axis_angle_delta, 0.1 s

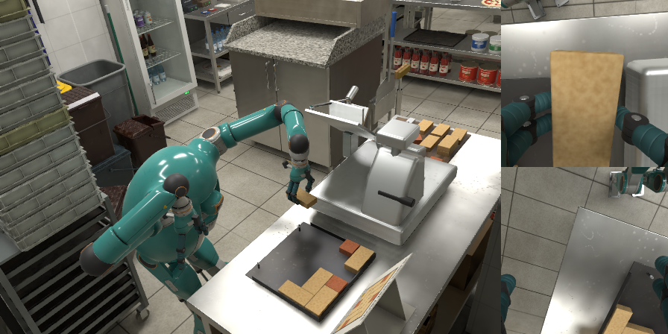R 271 -359 261, 0 0 -100, 0 100 0, 126, tips 0 -75 146, 12 74 147, -12 74 147. L 493 92 146, -1 0 -100, 48 88 0, 49, tips 0 33 145, 12 -33 146, -12 -33 146. Base. Camera 874 -1173 1190, -34 76 -56, 93 34 -12

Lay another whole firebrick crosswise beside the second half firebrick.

right position: 0.0 0.0 0.0; rotation: 0.83 -0.56 0.02 0.1; index: 0.0 0.0 0.0
left position: 4.1 -4.0 -2.5; rotation: -0.10 -0.25 0.96 2.6; gripper: 3.4; thumb: 0.0 -2.6 -0.8; index: 0.0 2.1 -0.5; middle: 0.0 2.1 -0.5
base: 0.0 0.0 0.0
